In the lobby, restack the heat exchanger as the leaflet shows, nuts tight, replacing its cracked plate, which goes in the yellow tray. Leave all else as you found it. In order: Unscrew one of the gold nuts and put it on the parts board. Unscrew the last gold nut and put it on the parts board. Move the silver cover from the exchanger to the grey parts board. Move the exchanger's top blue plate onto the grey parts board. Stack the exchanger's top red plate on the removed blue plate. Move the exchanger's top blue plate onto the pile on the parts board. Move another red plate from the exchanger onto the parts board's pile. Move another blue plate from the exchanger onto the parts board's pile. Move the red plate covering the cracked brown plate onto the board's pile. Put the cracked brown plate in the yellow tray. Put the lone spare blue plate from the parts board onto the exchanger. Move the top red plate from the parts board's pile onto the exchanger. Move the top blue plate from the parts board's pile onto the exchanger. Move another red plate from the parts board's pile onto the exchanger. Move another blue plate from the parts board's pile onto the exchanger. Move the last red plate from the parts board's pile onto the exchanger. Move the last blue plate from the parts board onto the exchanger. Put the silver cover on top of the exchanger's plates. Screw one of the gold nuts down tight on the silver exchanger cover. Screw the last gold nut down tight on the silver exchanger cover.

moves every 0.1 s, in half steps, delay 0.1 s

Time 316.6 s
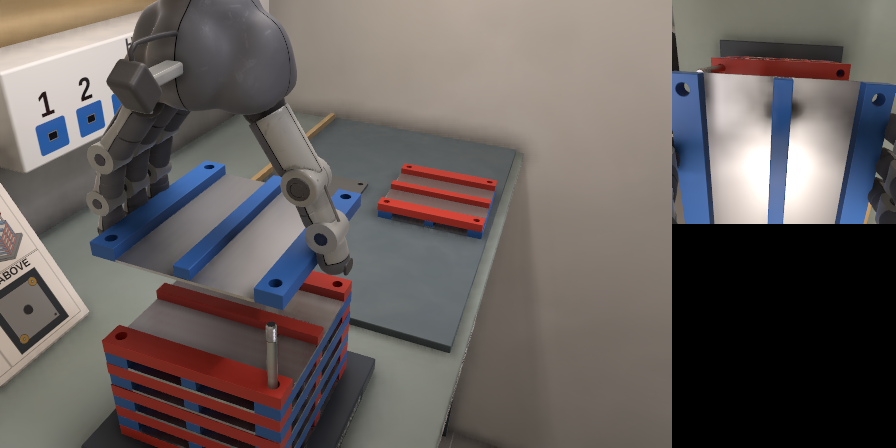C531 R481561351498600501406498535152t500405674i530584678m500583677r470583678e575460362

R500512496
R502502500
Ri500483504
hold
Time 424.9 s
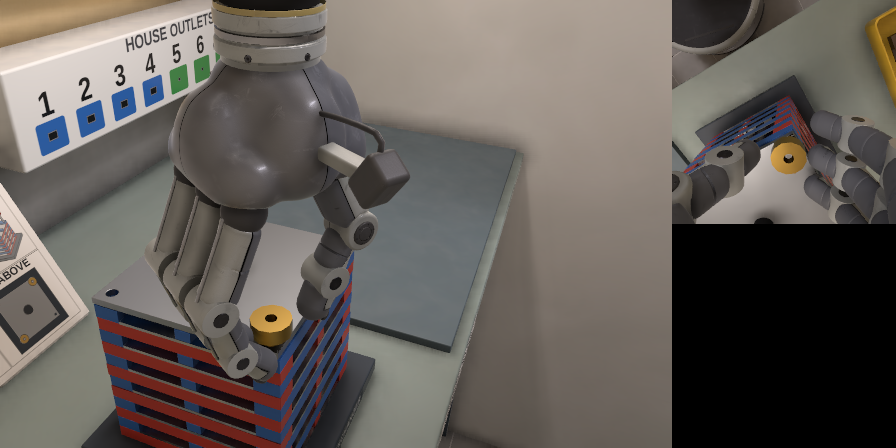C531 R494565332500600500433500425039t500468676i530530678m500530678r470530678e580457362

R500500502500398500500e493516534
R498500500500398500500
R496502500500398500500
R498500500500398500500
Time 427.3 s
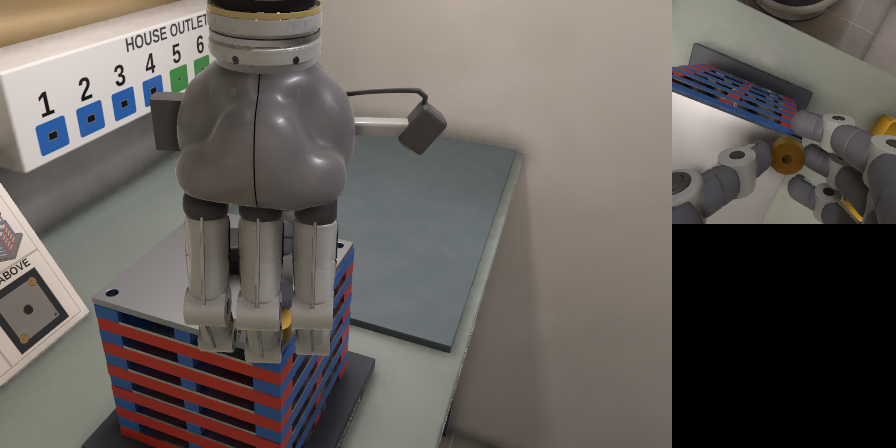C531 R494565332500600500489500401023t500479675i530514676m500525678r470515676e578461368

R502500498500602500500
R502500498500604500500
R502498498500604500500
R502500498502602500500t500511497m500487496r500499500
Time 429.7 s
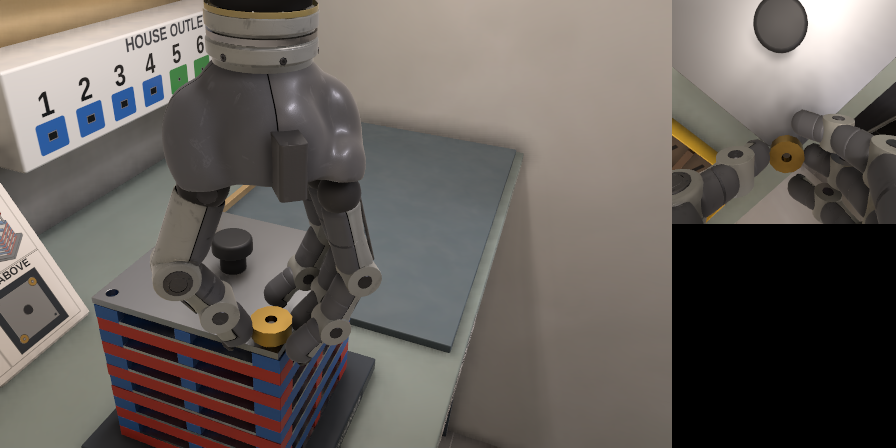C531 R493565331500600500591500542028t500476676i530515676m500527679r470516676e581452341

R502500498500406500500t500491500i500512501m500506500r500512501
R502500498500398500500i500512502m500502500
R502500498500398500500t500495500m500500499r500509501
R502500500500398500500i500505501m500499499e498504522
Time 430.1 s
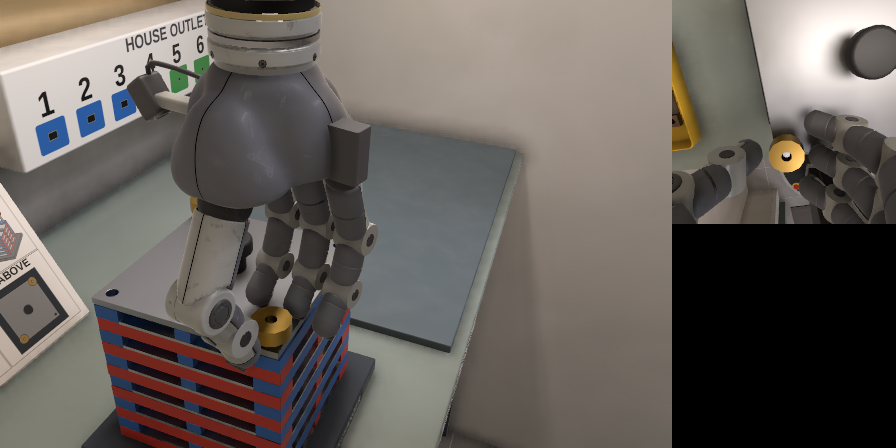C531 R493565331500600500546500589039t500469676i530526677m500531679r470526677e581452343

R502500500500398500500
R502500502500398500500
R502500500500396500500i500501500
R502500500500396500500
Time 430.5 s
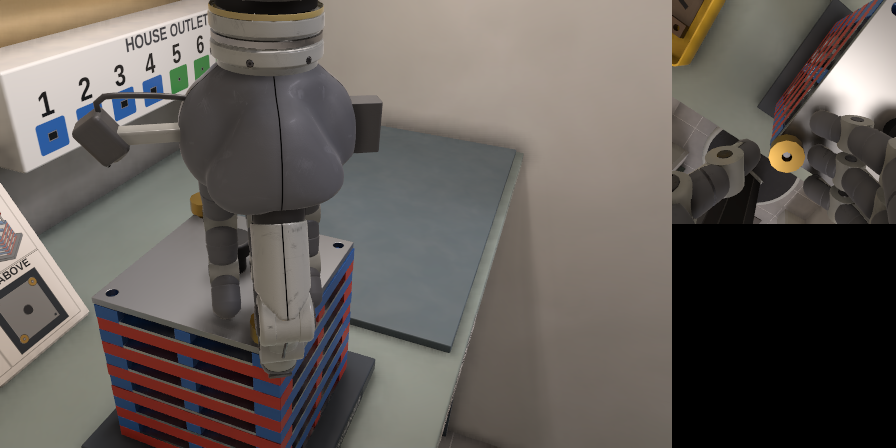C531 R494565331500600500459500591039t500468676i530529678m500530678r470529678e581453348

R502500502500398500500
R502500502500398500500e498506528
R502500502500398498500r500501501
R500500504500398498500
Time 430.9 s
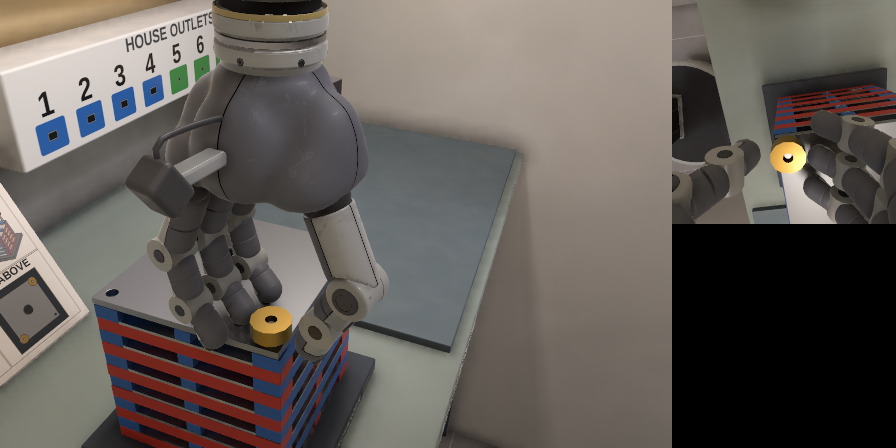C531 R494565331500600500406500535039t500468676i530530678m500530678r470529678e581454353

R500500502500398500500
R500500500498398500500
R500500502500398500500
R498500504500398500500e495514532
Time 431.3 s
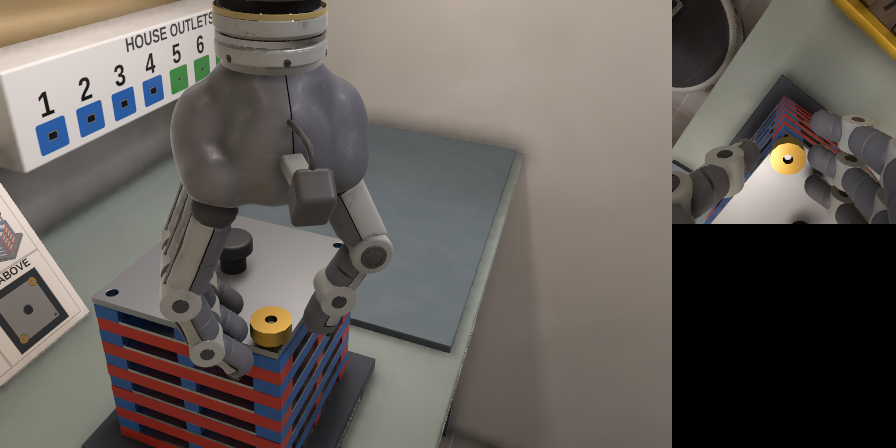C531 R494565331500600500406500467039t500468676i530530678m500530678r470530678e581455357

R500500500500398498500
R500500502500398500500
R500500500500398500500
R498500500500398500500e491518533
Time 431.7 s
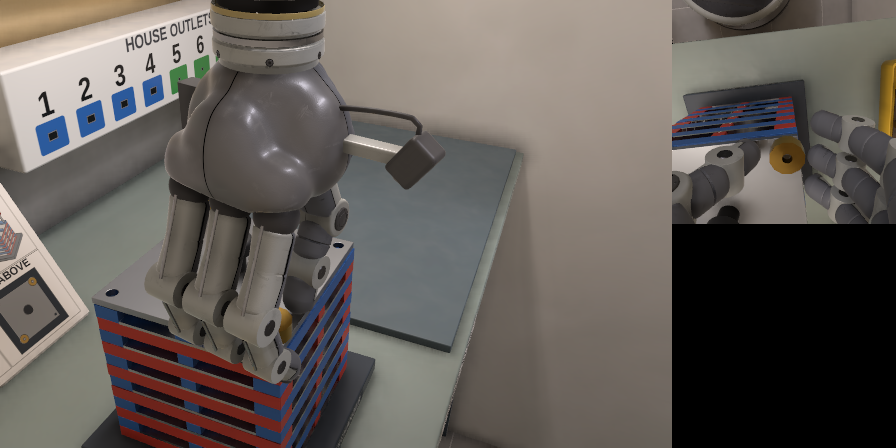C531 R494565332500600500467500406039t500468676i530530678m500530678r470530678e580459365

R496500502500398500500
R498500502500398498500
R498500498500398500500
R498502498500398500500
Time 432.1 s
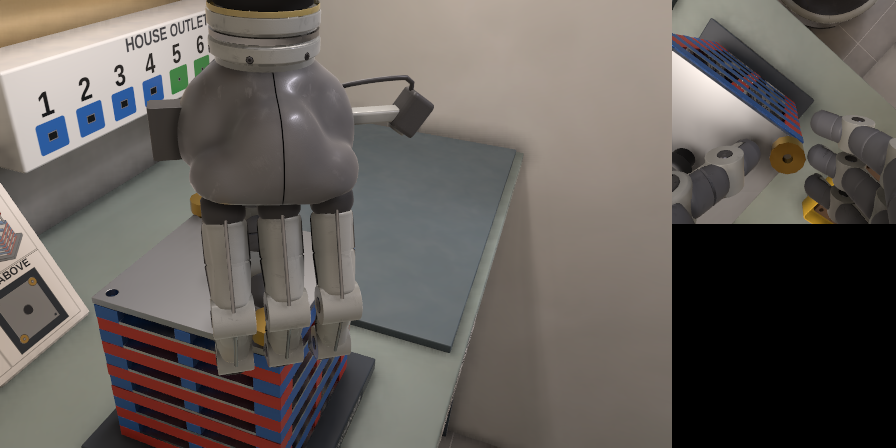C531 R493565332500600500535500406039t500468676i530530678m500530678r470530678e578462370

R500500500500400500500t500505500i500496500m500496500r500495500e491522529
R500500500500418500500t500511500i500489500m500489500r500489500
R498500500500442500500t500504499i500499500m500498500r500497499
R500500498500470500500t500503500i500498500m500498500r500497499
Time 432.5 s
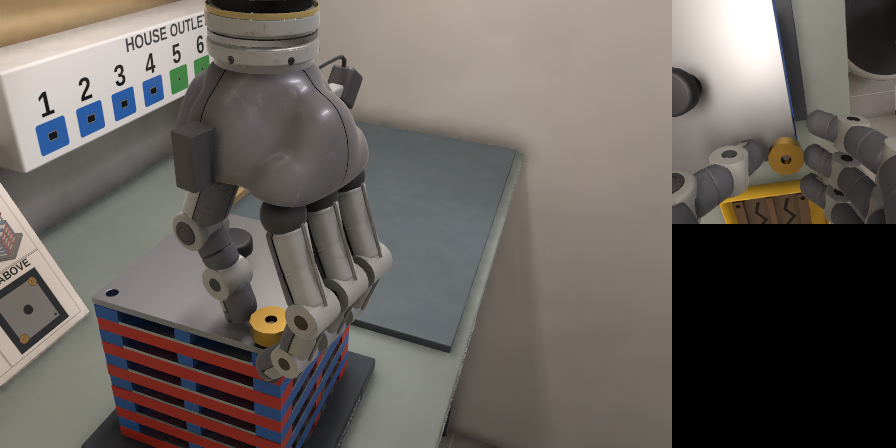C531 R493565332500600500588500453027t500475676i530523678m500525679r470523678e576467377

R500500500500490500500t500501500i500499500m500498500r500498500
Rt500507498i500495499m500495499r500495499
R500500500t500512496i500493498m500492498r500493498
R500500500500506500500t500514495i500493498m500491497r500492498
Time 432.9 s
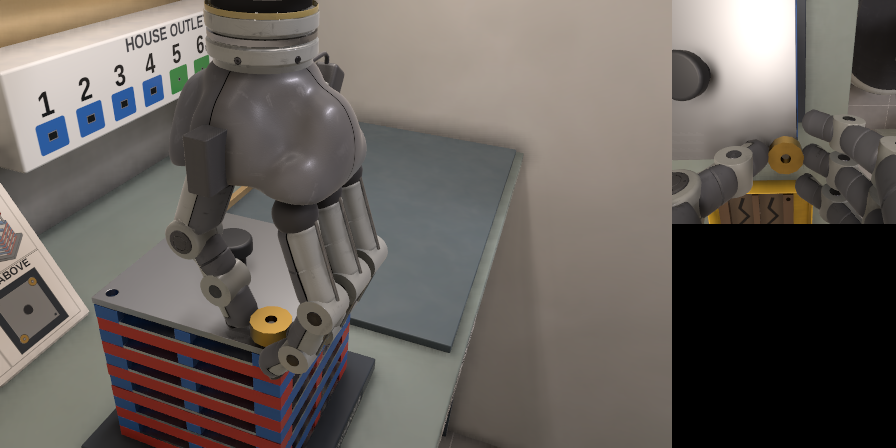C531 R493565332500600500590500457024t500477675i530521677m500524678r470520677e576467377

R500500500500524500500
R502500500500548500500i500496499m500490497
R504498500500574500500m500489497r500498500
R504498500502592500500t500511496m500488497e506484478
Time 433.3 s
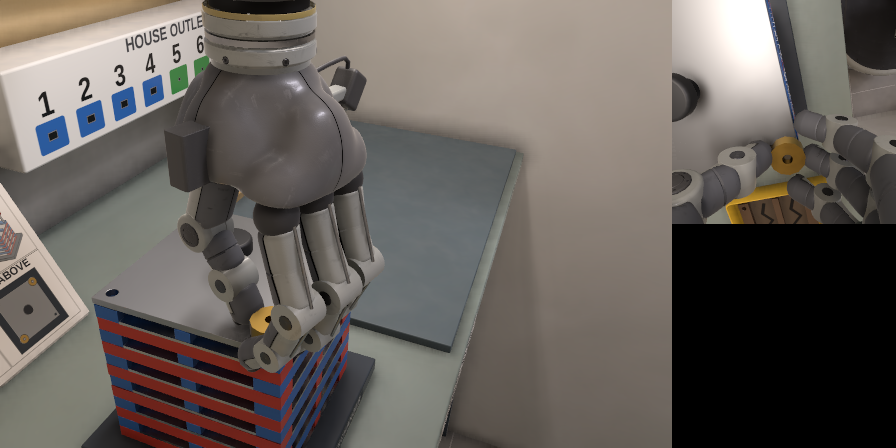C531 R493565332500600500570500429023t500479675i530516676m500525678r470514676e577465374

R504500500502600500500
R504500500500604500500i500499500
R504498498500604500500t500511496
R504498498500602500500r500499499
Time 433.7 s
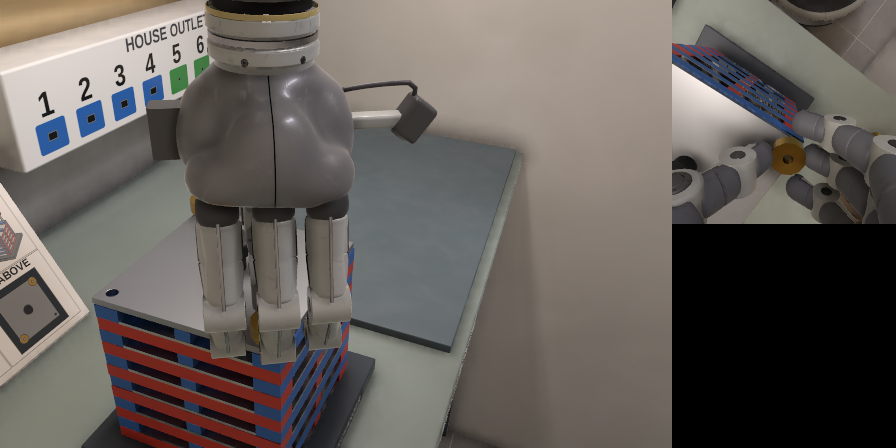C531 R493565332500600500508500400023t500479675i530515676m500525678r470513676e578462370

R502500498500602500500
R502500498502602500500e506486472
R502498498502602500500
R502498498500602500500
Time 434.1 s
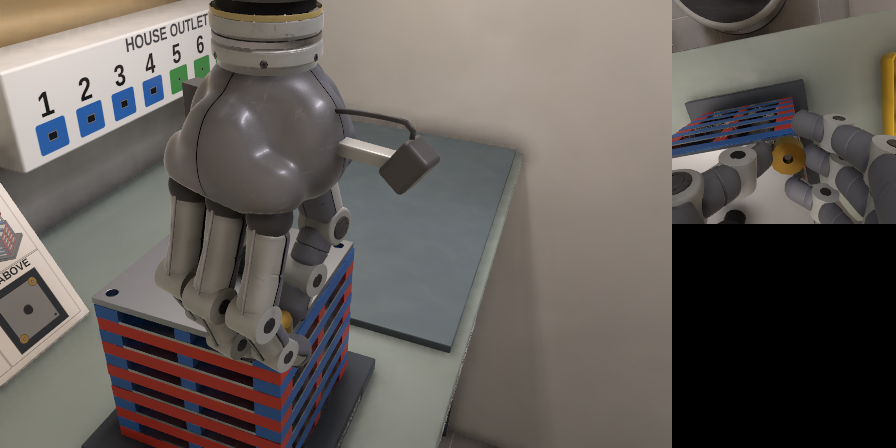C531 R494565332500600500435500424023t500479675i530514676m500525679r470512675e579458363

R500500498500604500500
R500500498500604500500
R500498498502602500500e504490476
R500498498502602500500
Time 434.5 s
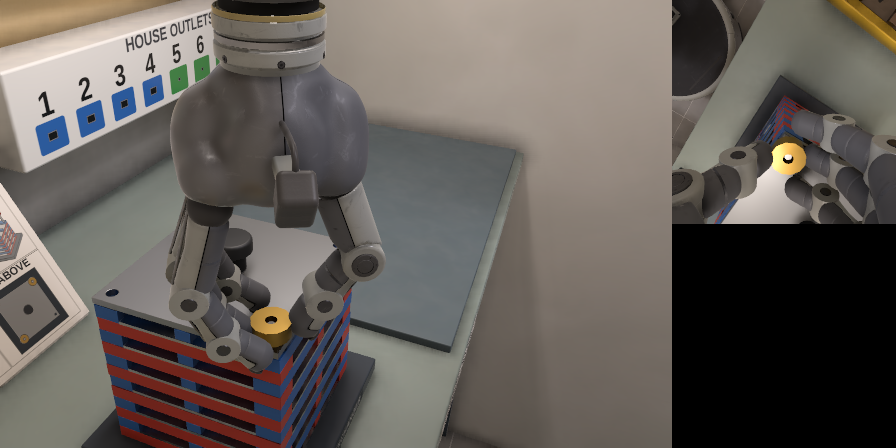C531 R494565331500600500400500503023t500479675i530514676m500525679r470512675e581455355

R498500498500602500500
R498500500500602500500m500486496
R498498500500604500500
R500498500500604500500
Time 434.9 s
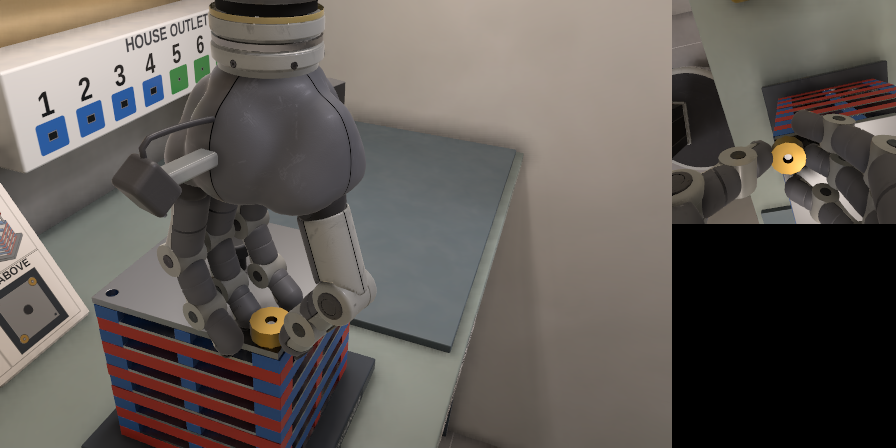C531 R494565331500600500425500566023t500479675i530514676m500525679r470512675e581454351

R500500500500602500500
R500500502500602500500e499498488
R500498502500602500500
R500498502500602500500
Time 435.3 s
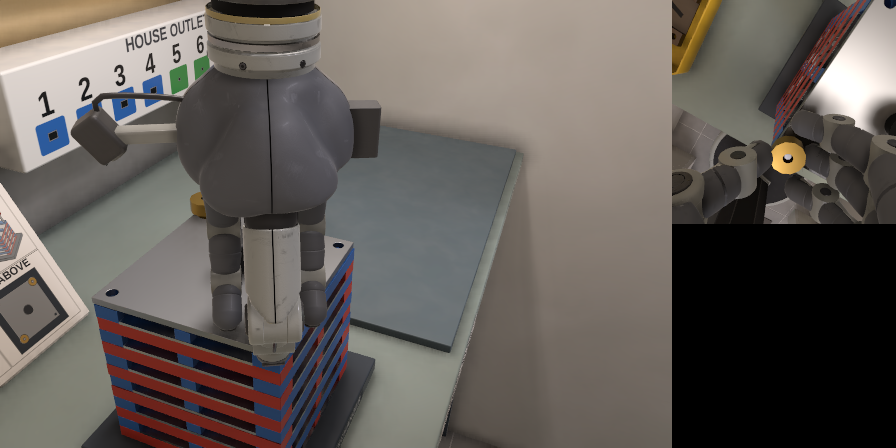C531 R493565331500600500495500600023t500479675i530514676m500525679r470512675e581453347

R500500502500604500500
R500500502500604500500
R502498502500602500500
R502498502500598500500t500508497m500490497
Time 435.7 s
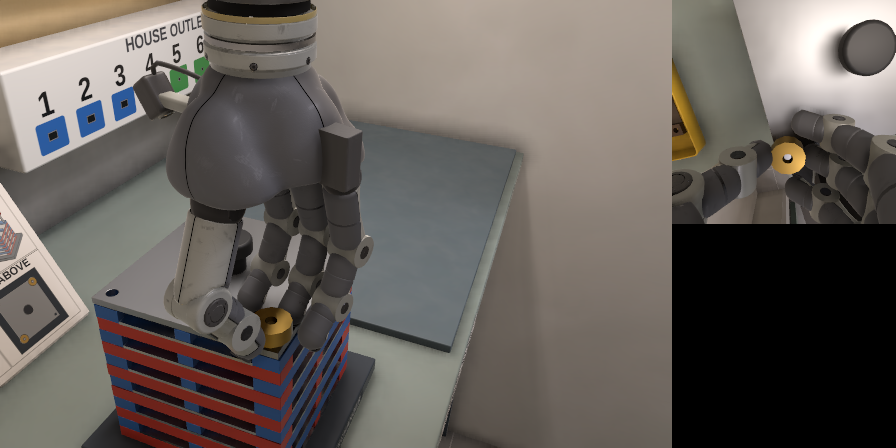C531 R493565331500600500568500573023t500479675i530514676m500525679r470512675e581452343

R502500502500582500500t500503499m500497499
R502500502500556500500t500499500i500501500m500501500r500501500
R502498500500508500500t500498500i500502500m500502500r500502500
R502500500500462500500t500497500i500504500m500503500r500504500e501502512
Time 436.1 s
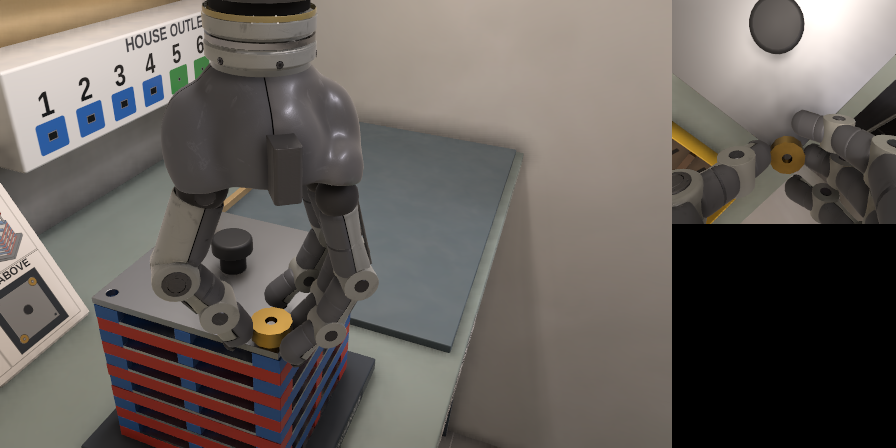C531 R493565331500600500594500533026t500477675i530515676m500526679r470513675e581452340

R502500500500428500500t500496500i500505500m500504500r500505500
R502500498500406500500t500491500i500511502m500505500r500512502
R502500496500398500500t500490500i500511502m500502499r500512502
R502500498500398500500t500494500i500509502r500511502
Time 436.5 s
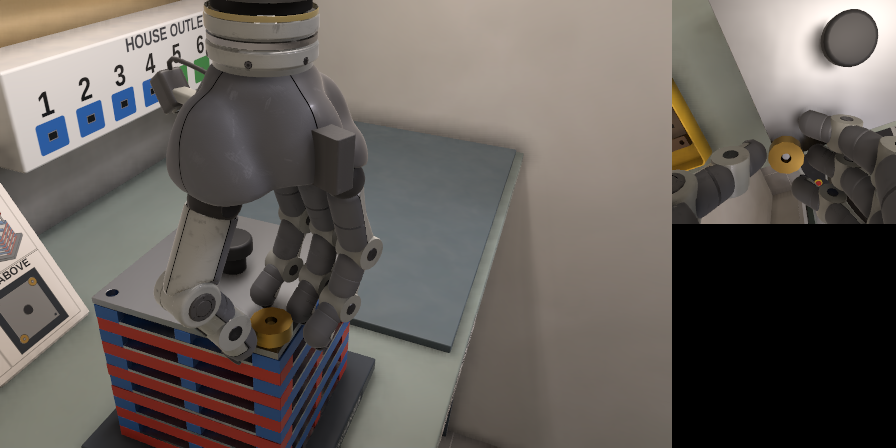C531 R493565331500600500554500584038t500470675i530525677m500531679r470523676e581452343

R502500500500398500500i500505501
R504500500500398500500e500504522
R504500500500396500500r500502501
R502500502500398500500i500501500
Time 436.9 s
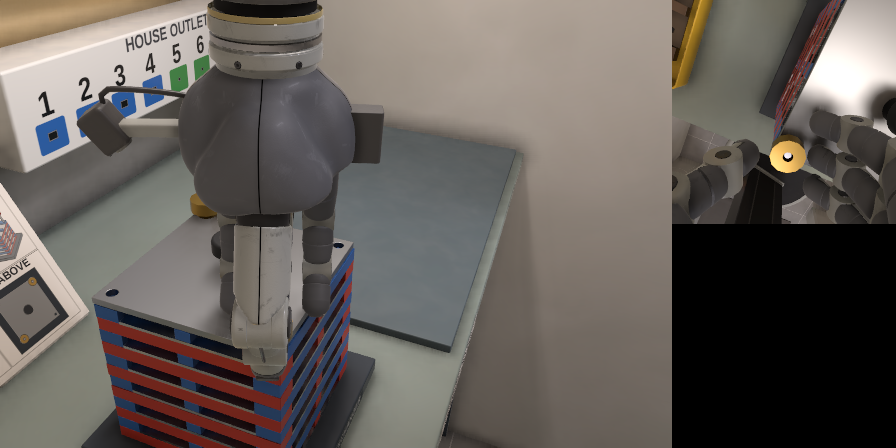C531 R494565331500600500478500598040t500467676i530529678m500530678r470529678e581453347

R502500500500398498500
R502500500500398498500
R500500502498398500500
R502500502498398500500e497506530
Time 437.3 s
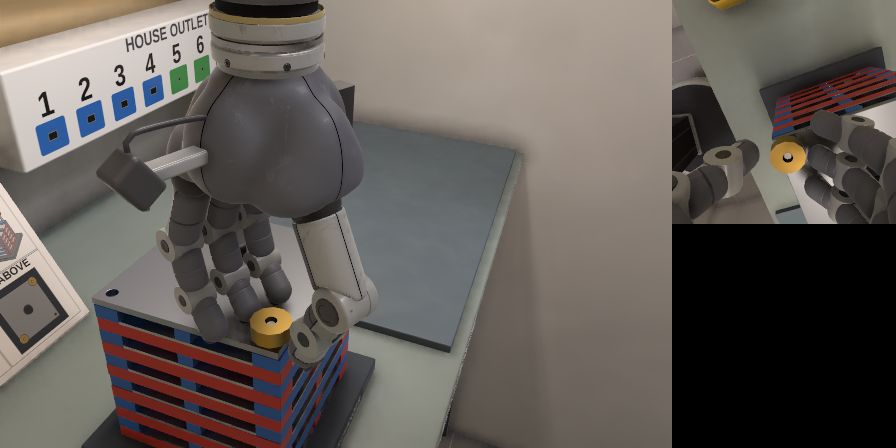C531 R494565331500600500421500561040t500467676i530530678m500530678r470530678e581454350

R502500504500398500500
R502500504500398500500
R500500500500398500500
R498500502500398500500
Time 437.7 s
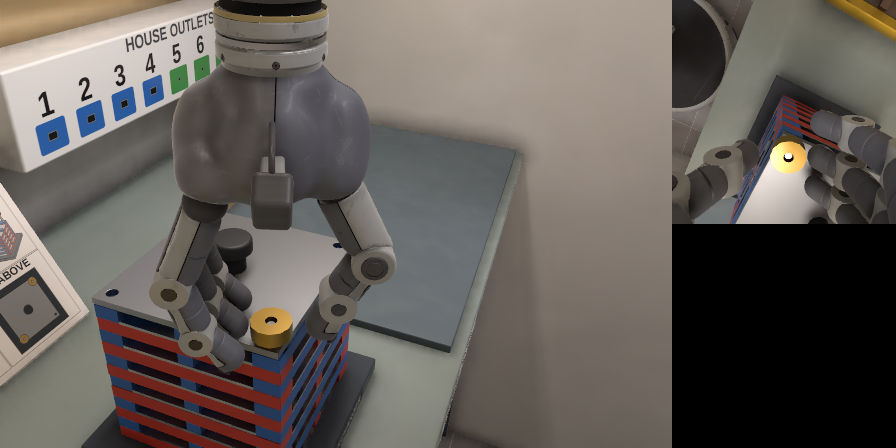C531 R494565331500600500403500477040t500467676i530530678m500530678r470530678e581455357

R498500502500398500500e493514532
R500500502500398498500
R500500502500398500500
R498500500500396500500
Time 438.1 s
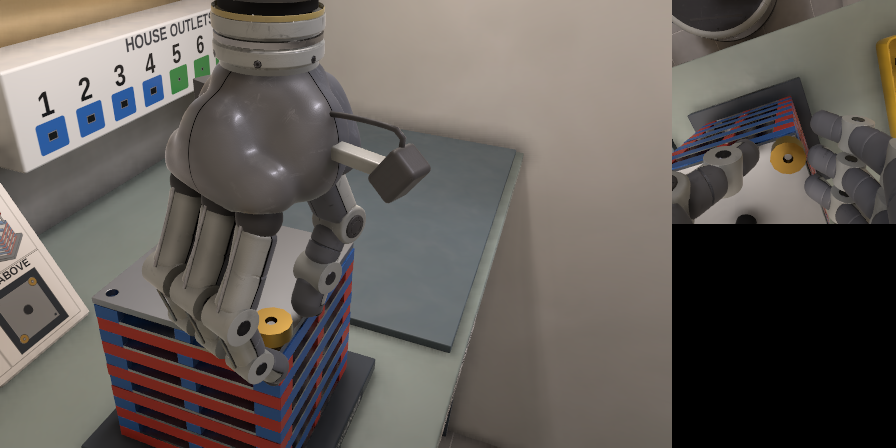C531 R494565332500600500449500414040t500467676i530530678m500530678r470530678e580458364

R498500502500398500500e491520533
R498500502500398500500
R498500500500398500500
R498500498500398500500
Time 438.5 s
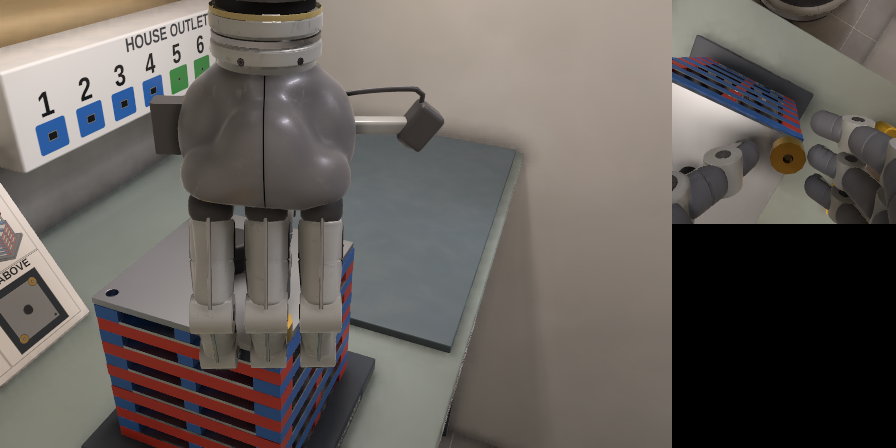C531 R493565332500600500526500403040t500467676i530530678m500530678r470530678e578462371

R498502498500398500500
R498500500500402500500t500503500i500496500m500496500r500496500e490522527
R500500500500418500500t500511500i500489500m500489500r500489500
R500500498500442500500t500511500
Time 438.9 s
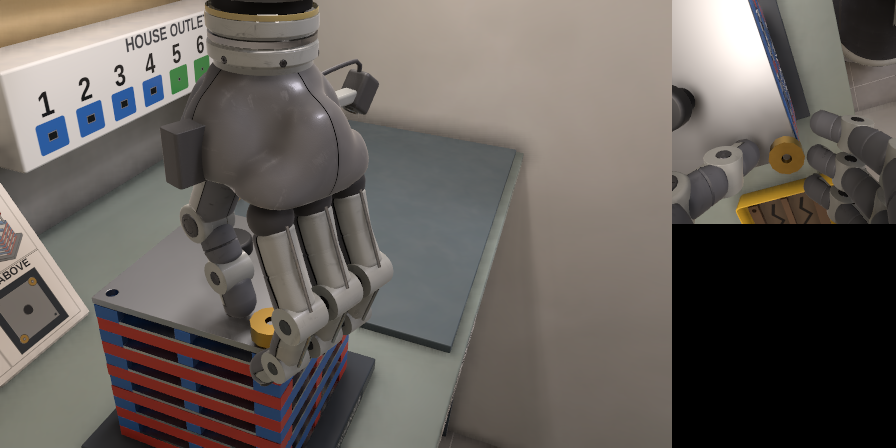C531 R493565332500600500580500440037t500468676i530528678m500528678r470528678e577466375

R500500498502468500500t500503500i500499500m500499500r500498500
Rt500504498i500501499m500499499r500500499
Rt500508496i500499498m500496497r500498498
Rt500510496i500496498m500495498r500496498
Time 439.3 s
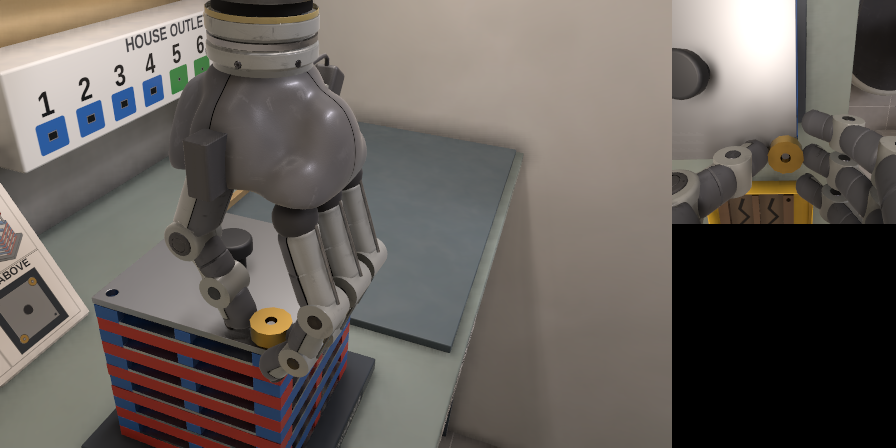C531 R493565332500600500590500457026t500476675i530523677m500525678r470522678e576467377

Rt500511497i500494499m500491498r500494499
R500498500500504500500r500495499
R502498500500524500500i500496500
R502498500500548500500t500510497i500497500m500489498r500497500
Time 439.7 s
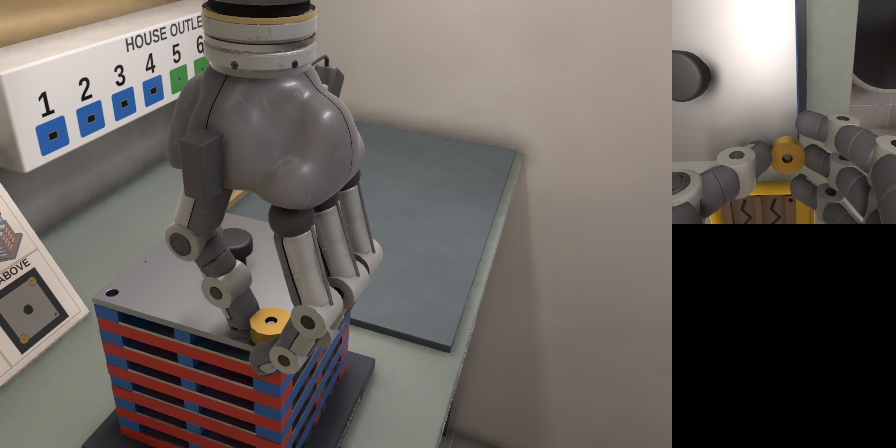C531 R493565332500600500587500450023t500479674i530517676m500525678r470516676e576466376

R504500500500574500500i500497500m500488497e505488486
R504500500500594500500r500498500
R504500500500602500500t500511496m500487496r500498499
R504500500500604500500i500499499
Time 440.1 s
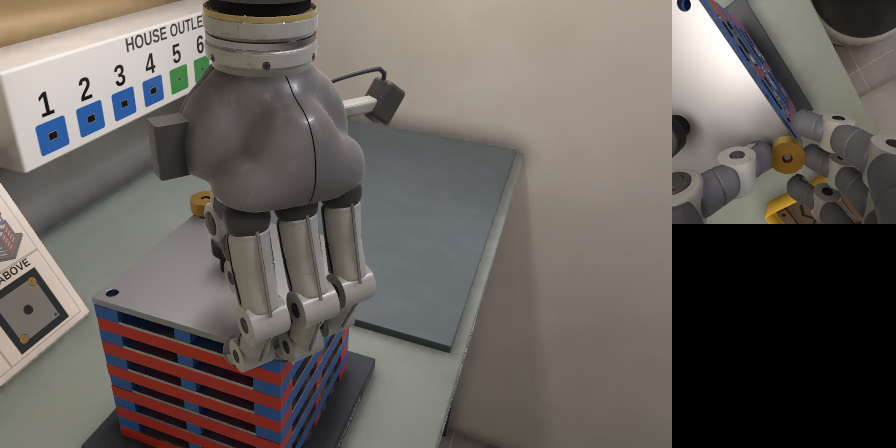C531 R493565332500600500538500407023t500479675i530514676m500525678r470514676e577463371

R504500500500604500500
R504498498500604500500r500499500e508484473
R504500498500602500500
R504500498500602500500
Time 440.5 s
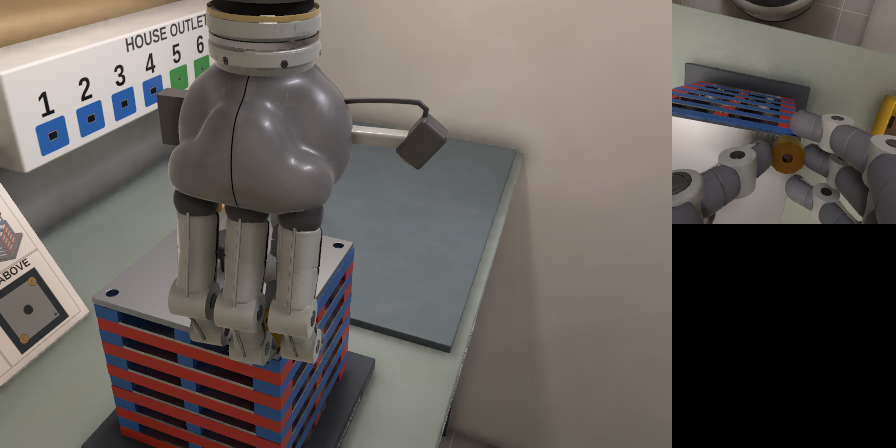C531 R494565332500600500460500408023t500479675i530513675m500525678r470513675e579459365

R502498498502602500500
R502498498502602500500
R502500498500604500500e504488476
R500500498500604500500
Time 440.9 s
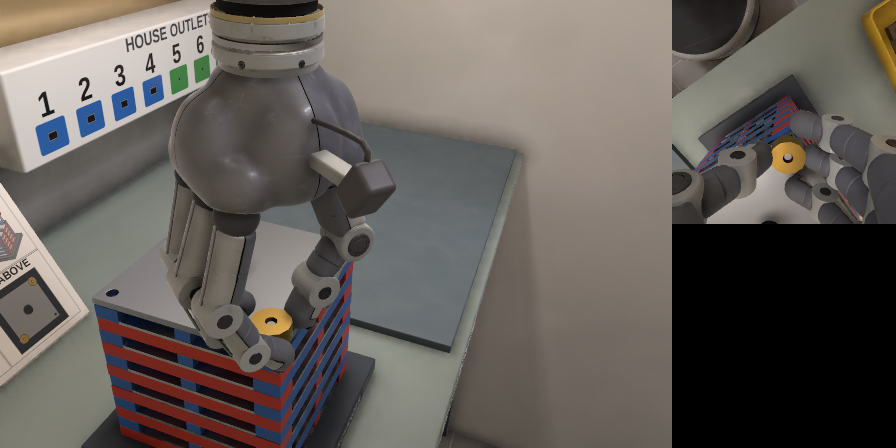C531 R494565332500600500407500464023t500479675i530513675m500525678r470512675e580456358

R500498498500602500500
R500498498502602500500
R500498498500602500500
R498498498500602500500
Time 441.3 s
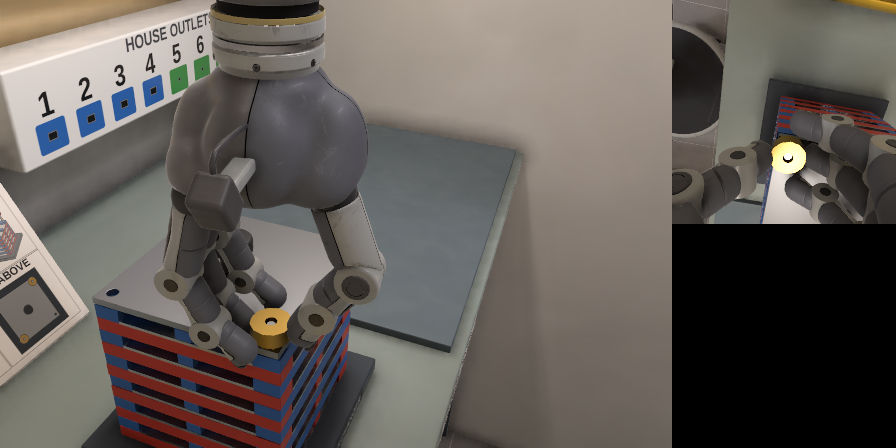C531 R494565331500600500405500532023t500479675i530513675m500525678r470512675e581455354

R498498498500604500500e502496482
R498498500500604500500
R498498500500602500500
R498498500502602500500
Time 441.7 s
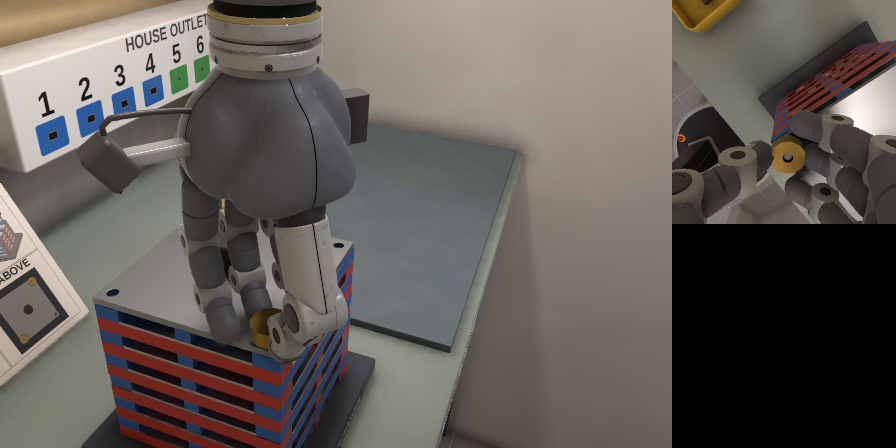C531 R494565331500600500457501590023t500479675i530513675m500525678r470512675e581454349

R498498502502602500500
R500498502500602500500
R500498502500604502500
R500498502500604500500e501498490
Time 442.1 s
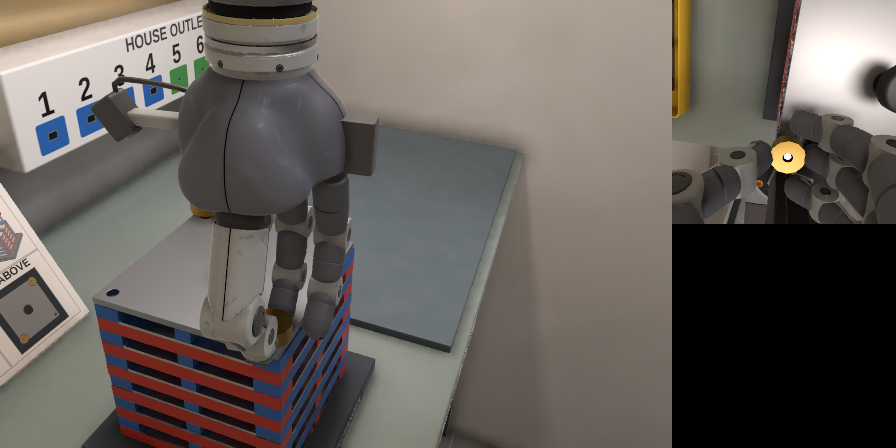C531 R493565331500600500543500590023t500479675i530513675m500525678r470512675e581452343

R500498502500602500500
R500500504500600500500t500508497m500489497
R502498502500582500500t500503499m500496499
R502498502500556500500t500499500i500501500m500501500r500501500
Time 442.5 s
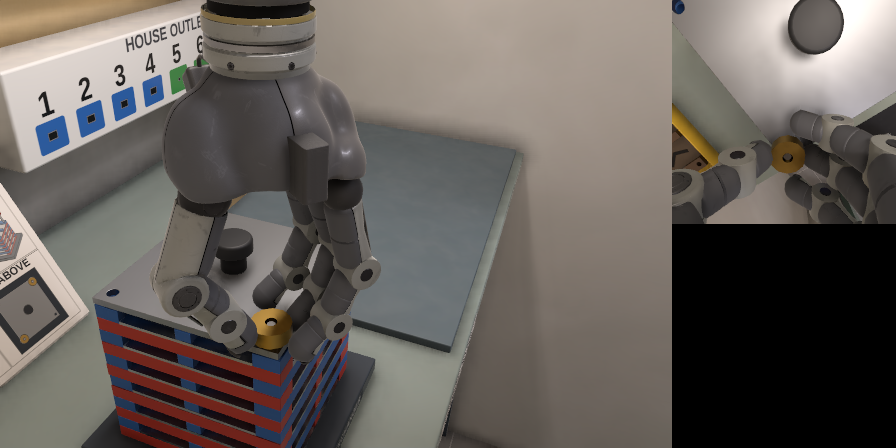C531 R493565331500600500592500539024t500478675i530513675m500525679r470512675e581452341

R502500502500510500500t500498500i500502500m500502500r500502500
R502500502500464500500t500497500i500504500m500503500r500504500
R502500500500428500500t500497499i500505500m500504499r500505500
R502500498500408500500t500492500i500512502m500505500r500513502
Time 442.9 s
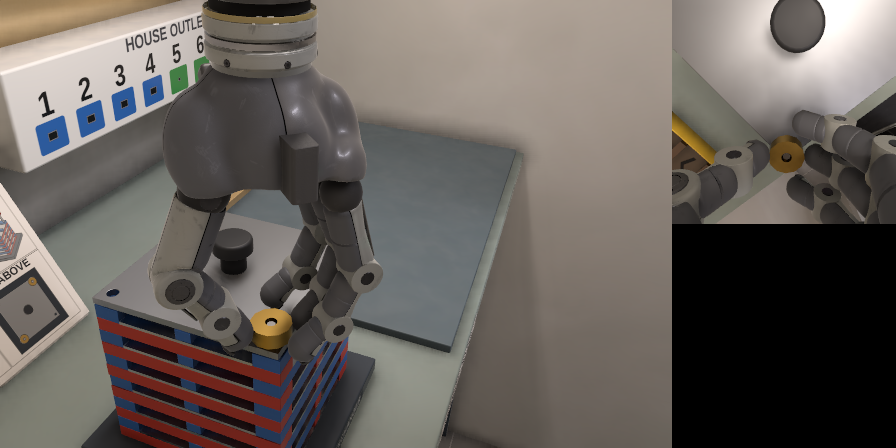C531 R493565331500600500587500549029t500476675i530516675m500528679r470515675e581452341

R502500496500398500500i500512502m500502499r500513502e500502520
R502500498500396500500i500510502r500511502
R502500500500398500500t500497501m500499500
R502500498500398500500i500503501
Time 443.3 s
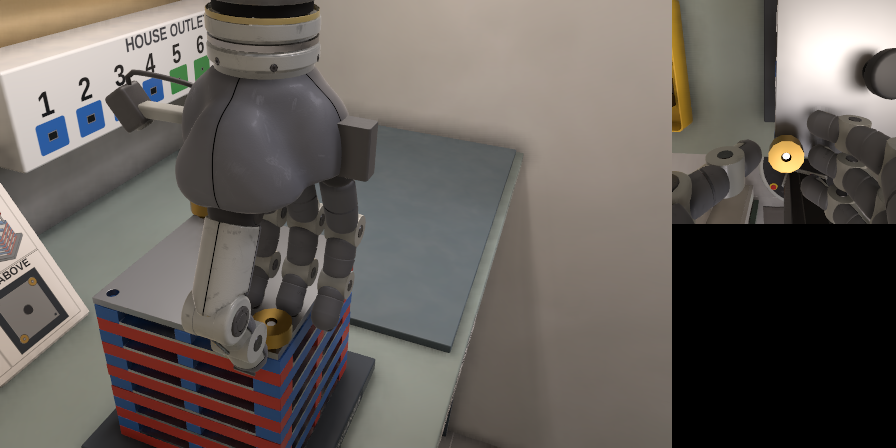C531 R493565331500600500528500596038t500469675i530528677m500531678r470528677e581453344

R502500500500398500500
R504500502498398500500r500501500
R504500502498398498500e500506526
R502500502500398500500
